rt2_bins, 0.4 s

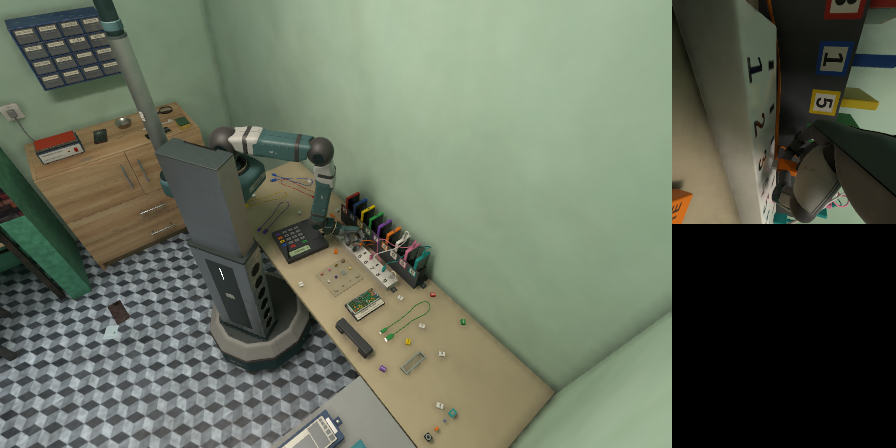R 177 -509 43, -34 -71 -62, 85 -52 12, 1, tips 14 36 104, 19 59 108, 6 45 63. Base. Camera -798 -754 1249, 64 24 -73, 37 -93 1

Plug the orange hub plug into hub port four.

0 129 131 129 125 132 130 255 127 122 132 127 134 132 128 128 128 128 128 128
